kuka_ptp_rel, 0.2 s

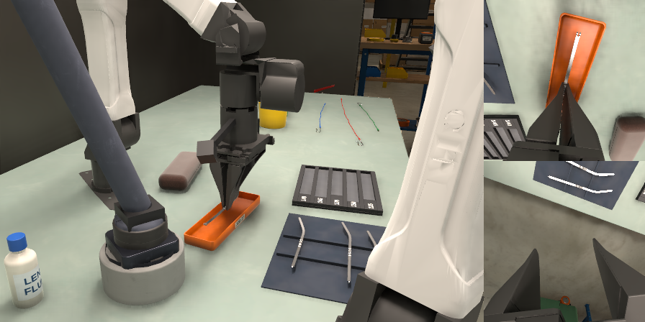R joints 9 13 81 88 88 30, 334 -229 162, -4 3 -100, 35 94 1, 75. L joints 58 0 123 56 91 88, 161 59 38, 2 1 -100, -49 87 -1, 3. Camera -152 -412 317, 55 76 -35, 81 -58 2

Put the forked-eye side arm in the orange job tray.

L: PTP_REL {A1 -0.72, A2 0.82, A3 1.41, A4 -2.46, A5 -0.25, A6 -0.69}
L: GRIP(0.0)
